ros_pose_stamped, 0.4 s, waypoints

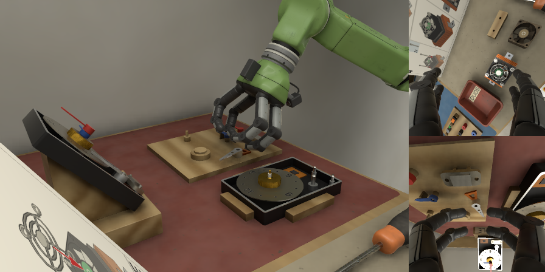R 421 -535 41, 52 -26 -82, 40 92 -3, 32, tips 18 -24 131, 18 24 131, -18 24 130, -18 -24 130. L 611 -57 148, 39 -19 -90, -92 -10 -38, 126, tips 18 74 147, 18 -74 147, -18 -74 147, -18 74 147. Camera 887 -235 273, -74 -57 -37, -60 80 -3
right_pose: {position: {x: 0.4212, y: -0.5351, z: 0.0409}, orientation: {x: 0.190, y: 0.933, z: -0.078, w: 0.294}}
right_gripper: {position: 0.0320}
right_thumb: {thumb_x: 0.0184, thumb_y: -0.0242, thumb_z: 0.1307}
right_index: {index_x: 0.0184, index_y: 0.0238, index_z: 0.1312}
right_middle: {middle_x: -0.0184, middle_y: 0.0240, middle_z: 0.1303}
right_ring: {ring_x: -0.0184, ring_y: -0.0238, ring_z: 0.1303}
left_pose: {position: {x: 0.6107, y: -0.0566, z: 0.1476}, orientation: {x: -0.710, y: 0.668, z: -0.213, w: 0.069}}
left_gripper: {position: 0.1261}
left_thumb: {thumb_x: 0.0184, thumb_y: 0.0740, thumb_z: 0.1466}
left_index: {index_x: 0.0184, index_y: -0.0741, index_z: 0.1465}
left_middle: {middle_x: -0.0184, middle_y: -0.0741, middle_z: 0.1465}
left_ring: {ring_x: -0.0184, ring_y: 0.0741, ring_z: 0.1465}

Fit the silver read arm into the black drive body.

right_pose: {position: {x: 0.4236, y: -0.5301, z: 0.0413}, orientation: {x: 0.031, y: 0.965, z: -0.011, w: 0.259}}
right_gripper: {position: 0.0324}
right_thumb: {thumb_x: 0.0184, thumb_y: -0.0244, thumb_z: 0.1308}
right_index: {index_x: 0.0184, index_y: 0.0239, index_z: 0.1311}
right_middle: {middle_x: -0.0184, middle_y: 0.0241, middle_z: 0.1303}
right_ring: {ring_x: -0.0184, ring_y: -0.0234, ring_z: 0.1302}
left_pose: {position: {x: 0.6107, y: -0.0566, z: 0.1475}, orientation: {x: -0.710, y: 0.668, z: -0.213, w: 0.069}}
